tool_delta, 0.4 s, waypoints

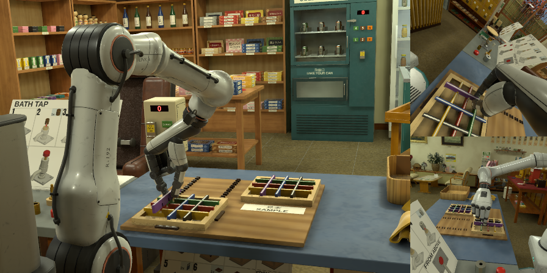R -110 398 1237, 4 100 -2, -92 4 39, 0, tips 21 53 176, 23 77 178, 8 61 90, -15 60 81, -31 59 74. Base. Camera 464, -1 21 98, 100 5 0

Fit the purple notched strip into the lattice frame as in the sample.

R501500511500500500500t501506498i501494498m500500500r500500500l501500500 B500500500
